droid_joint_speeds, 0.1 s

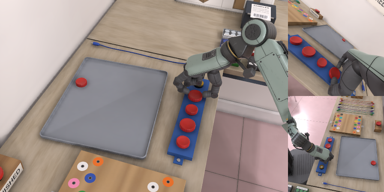R joints 69 -2 120 29 -93 -46, 329 -335 22, 0 0 -100, 97 -26 0, 22, tips 23 28 128, 23 83 130, 8 54 76, -13 51 68. Torso joints 617. Camera 563 356 681, -8 -72 -69, -100 6 5

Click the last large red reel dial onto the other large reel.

[0.00, 0.03, 0.03, 0.00, -0.05, 0.03, 0.80, 0.000, 0.000, 0.000, 0.000, 0.000, 0.000, 0.000, 0.000, 0.000, 0.000, 0.000, 0.000, 0.002]
